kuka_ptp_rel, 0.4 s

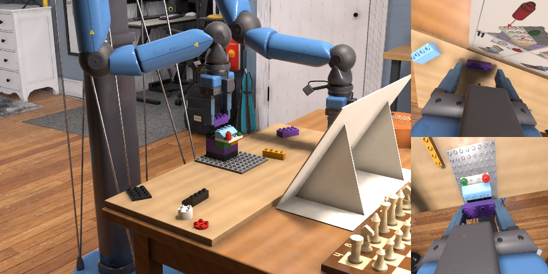R joints -43 -5 111 0 -106 43, 302 0 136, 0 -1 -100, 0 -100 1, 63. L joints 1 22 63 0 -86 10, 556 222 70, 0 0 -100, 18 -98 0, 76. Torso joints 756. Base. Camera 1198 -1174 561, -59 74 -31, 78 62 -1

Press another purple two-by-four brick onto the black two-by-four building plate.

R: PTP_REL {A1 -0.27, A2 -0.41, A3 -1.66, A4 0.00, A5 2.07, A6 0.27}
R: GRIP(52.8)
L: GRIP(76.1)
